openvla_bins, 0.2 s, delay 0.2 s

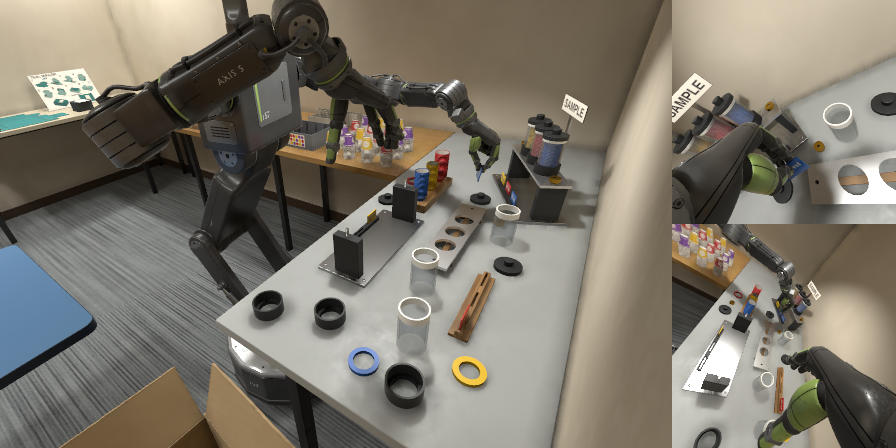R 39 -131 597, 5 85 52, 80 -35 49, 96, tips 15 -12 123, 21 106 124, 4 106 125, -13 107 122, -28 104 102. L 420 -165 997, 5 85 53, -96 -9 25, 0, tips 15 -42 123, 23 -53 125, 6 -53 125, -10 -43 56, -22 -42 51. Base. Camera 573, -6 -85 -53

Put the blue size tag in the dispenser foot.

128 128 128 128 128 128 255 128 128 128 128 128 128 128 128 128 128 128 128 128 128 128 103 140 115 128 134 131 0 128 128 128 128 128 128 128 128 128 128 128 128 128 128 128 128 128 128
